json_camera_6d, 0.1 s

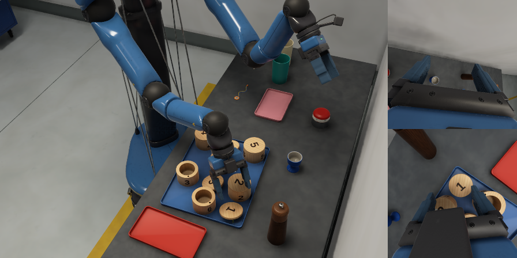R 124 186 1284, 27 91 33, -92 34 -19, 83. L 396 -155 1217, 44 90 0, -50 24 -83, 94. Camera 1146, -6 -70 -71
{"right": {"position": [0.124, 0.186, 1.284], "rotation": [0.284, 0.249, -0.926, -0.920, 0.342, -0.190], "gripper": 0.083}, "left": {"position": [0.396, -0.155, 1.217], "rotation": [0.748, -0.361, -0.557, -0.501, 0.244, -0.831], "gripper": 0.094}}

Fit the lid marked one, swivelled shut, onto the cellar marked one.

{"right": {"position": [0.115, 0.198, 1.282], "rotation": [0.279, 0.351, -0.894, -0.950, 0.238, -0.203], "gripper": 0.083}, "left": {"position": [0.397, -0.154, 1.217], "rotation": [0.749, -0.360, -0.556, -0.500, 0.244, -0.831], "gripper": 0.094}}
